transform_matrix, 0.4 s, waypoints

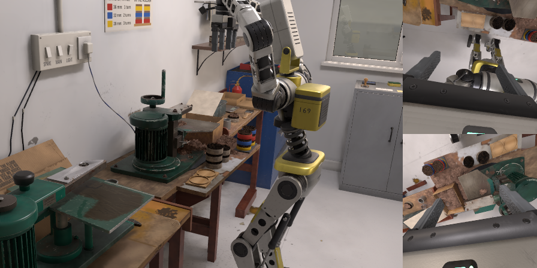R 341 -23 1325, 0 0 -100, 0 100 0, 110. L 244 239 1346, 0 0 -100, 0 -100 0, 110. Base. Camera -474 1751 1518, 44 -85 -30, -88 -47 5
right matrix: -1.000 0.000 0.000 0.341 0.000 1.000 0.000 -0.023 0.000 0.000 -1.000 1.325; gripper: 0.110
left matrix: 1.000 0.000 0.000 0.244 0.000 -1.000 0.000 0.239 0.000 0.000 -1.000 1.346; gripper: 0.110
base: 0.000 0.000 0.000

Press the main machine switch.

right matrix: -0.998 -0.017 -0.066 0.329 -0.018 1.000 0.007 -0.030 0.066 0.008 -0.998 1.320; gripper: 0.100
left matrix: 0.977 0.202 0.065 0.259 0.211 -0.961 -0.178 0.244 0.026 0.188 -0.982 1.345; gripper: 0.070
